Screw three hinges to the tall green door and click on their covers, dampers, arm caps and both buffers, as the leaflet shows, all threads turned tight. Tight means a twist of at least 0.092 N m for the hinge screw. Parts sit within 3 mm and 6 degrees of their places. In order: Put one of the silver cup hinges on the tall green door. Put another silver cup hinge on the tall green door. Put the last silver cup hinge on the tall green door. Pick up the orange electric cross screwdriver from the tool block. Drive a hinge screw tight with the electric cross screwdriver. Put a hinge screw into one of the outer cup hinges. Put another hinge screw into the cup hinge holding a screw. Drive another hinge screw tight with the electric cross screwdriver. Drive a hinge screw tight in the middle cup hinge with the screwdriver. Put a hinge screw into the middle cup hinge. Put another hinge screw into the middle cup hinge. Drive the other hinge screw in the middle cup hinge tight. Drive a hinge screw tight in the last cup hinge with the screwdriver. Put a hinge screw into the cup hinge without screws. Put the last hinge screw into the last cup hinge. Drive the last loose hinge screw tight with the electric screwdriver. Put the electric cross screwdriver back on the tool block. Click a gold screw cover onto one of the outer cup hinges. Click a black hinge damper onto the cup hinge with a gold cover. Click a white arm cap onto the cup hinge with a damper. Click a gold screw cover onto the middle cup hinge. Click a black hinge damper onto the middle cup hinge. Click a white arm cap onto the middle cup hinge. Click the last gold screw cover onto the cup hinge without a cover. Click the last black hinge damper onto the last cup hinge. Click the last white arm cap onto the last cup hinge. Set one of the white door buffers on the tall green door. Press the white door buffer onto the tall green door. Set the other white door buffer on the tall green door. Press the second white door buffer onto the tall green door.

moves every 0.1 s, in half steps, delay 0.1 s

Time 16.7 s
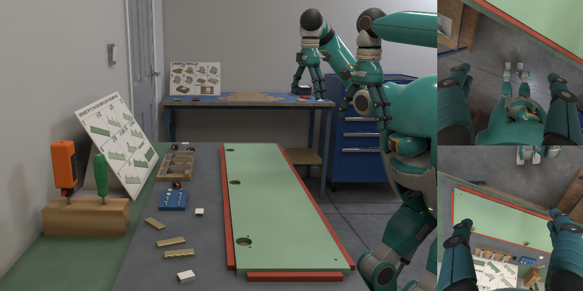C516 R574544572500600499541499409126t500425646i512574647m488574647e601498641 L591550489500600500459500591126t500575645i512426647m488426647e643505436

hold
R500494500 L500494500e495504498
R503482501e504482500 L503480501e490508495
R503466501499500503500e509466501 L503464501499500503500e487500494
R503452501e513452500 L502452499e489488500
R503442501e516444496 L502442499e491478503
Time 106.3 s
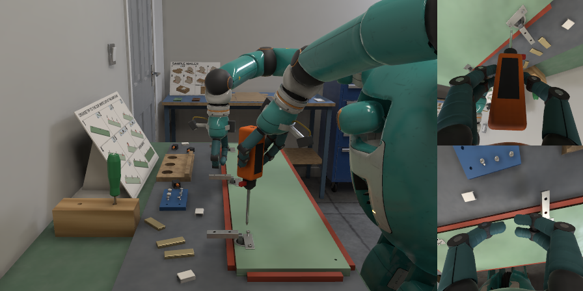C516 R499587500500600500516500599012t500485629i512514630m488515630e537519563 L517562438460584536430498429035t500525645i512473647m488473646e563494348

hold
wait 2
L500498500
L500504500502500499500
L499512498503500497500
L499518496503500497500
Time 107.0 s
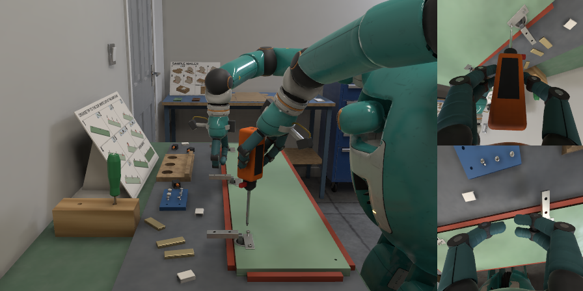C516 R499587499500600500516500599012t500485629i512514630m488515630e537519563 L517563438461584537430499429035t500525645i512473647m488473646e563495348

L499516498
L500514500
L500510500
L502512499
L501514497499498498500
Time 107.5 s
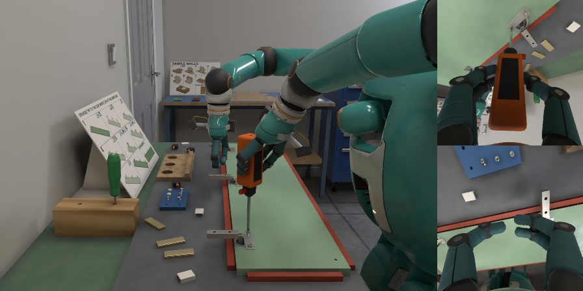C516 R499587500500600500516500599012t500485629i512514630m488515630e537519563 L517566438461584538430500429035t500525645i512473646m488473646e562497347

L501516497
hold
Lt500470487m500527489
L501516497
hold
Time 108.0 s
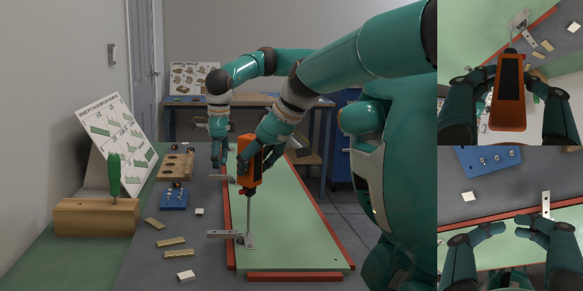C516 R499587500500600500516500599012t500485629i512514630m488515630e537519563 L517566438461584538430500428035t500525645i512473646m488473646e562498347

hold
L501516497
hold
hold
hold
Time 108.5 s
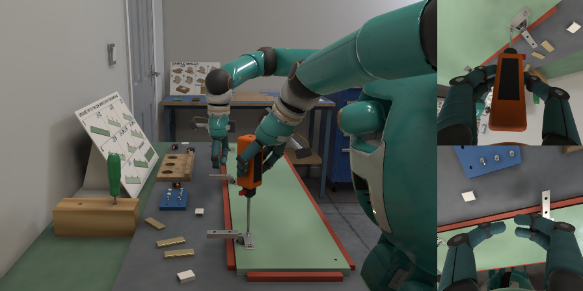C516 R499587500500600500516500599012t500485629i512514630m488515630e537519563 L517567438461584538430500428035t500525645i512473646m488473646e562498347

L501514497
hold
L502514499
hold
L501514497
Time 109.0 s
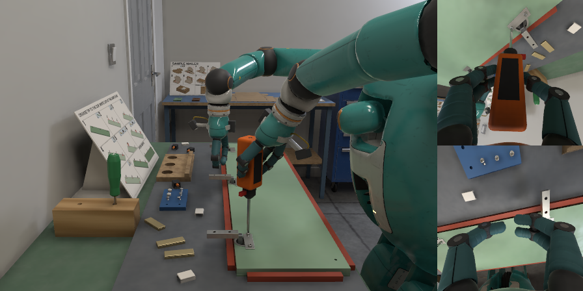C516 R499587500500600500516500599012t500485629i512514630m488515630e537519563 L517567438461584538430500428035t500525645i512473646m488473646e562498347

hold
hold
hold
L502514499
hold
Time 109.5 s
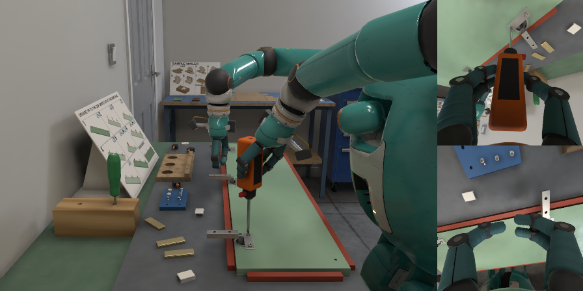C516 R499587500500600500516500599012t500485629i512514630m488515630e537519563 L517567438461584538430500428035t500525645i512473646m488473646e562498347

hold
hold
L501512497
L501512497
hold
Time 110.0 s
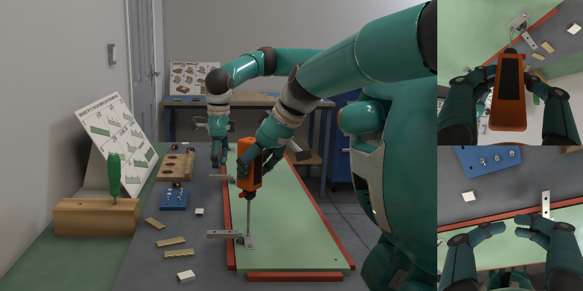C516 R499587500500600500516500599012t500485629i512514630m488515630e537519563 L517568438461584538430500428035t500526645i512473646m488473646e562499347

L500512500
hold
hold
L501514497
L501514497499502498500
